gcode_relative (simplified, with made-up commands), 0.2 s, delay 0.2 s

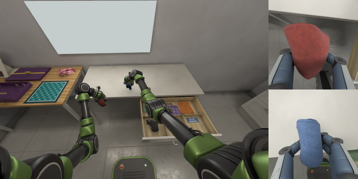R 803 14 902, 39 -1 -92, -3 -100 0, 13, tips 0 -20 146, 12 11 147, -12 9 147. L 589 252 922, 22 0 -98, 0 -100 0, 15, tips 0 15 144, 12 -16 146, -12 -17 146. Base. Head -3 49. Camera 114 -2 1606, 66 -3 -75, -5 -100 0

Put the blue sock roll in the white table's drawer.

T1 G91 G1 X-25.1 Y-13.3 Z1.0 A0.0 B0.2 C0.2 S0.5
T2 G91 G1 X-3.2 Y-15.7 Z-0.5 A0.0 B-0.2 C0.0 S0.6
